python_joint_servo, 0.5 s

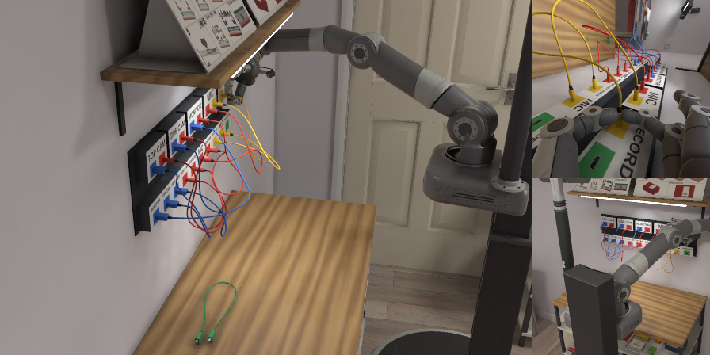R joints 14 59 1 40 23 116 -146, 800 79 1226, 4 90 -44, -6 44 90, 3, tips 0 -17 157, 30 94 176, 0 10 160, -30 105 172. Torso joints 825. Base. Camera -7 1846 1852, 32 -85 -42, -93 -36 1
arm.servo_j([0.237, 1.037, 0.023, 0.699, 0.394, 2.031, -2.552])
arm.gripper.move(0.003)
arm.move_thumb(0.000, -0.017, 0.157)
arm.move_index(0.030, 0.094, 0.176)
arm.move_middle(0.000, 0.010, 0.160)
arm.move_ring(-0.030, 0.105, 0.172)
torso.move(0.825)
base.move(0.000, 0.000, 0.000)

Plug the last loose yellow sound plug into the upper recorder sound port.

arm.servo_j([0.238, 1.033, 0.023, 0.708, 0.397, 2.025, -2.552])
arm.gripper.move(0.023)
arm.move_thumb(0.000, -0.026, 0.157)
arm.move_index(0.030, 0.107, 0.170)
arm.move_middle(0.000, 0.023, 0.160)
arm.move_ring(-0.030, 0.115, 0.165)
